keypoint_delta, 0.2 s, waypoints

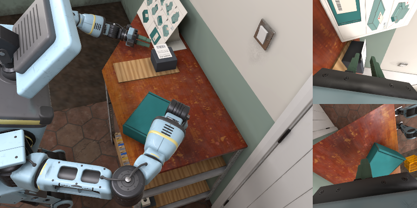R 121 971 599, -5 98 20, -99 -2 -12, 0. L 32 1021 1210, 97 17 -17, 13 -97 -22, 33. Base. Camera 1120, 6 79 61, 100 -8 0

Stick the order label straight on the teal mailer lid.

R500500500 L518515499499486502505487500 B500500500
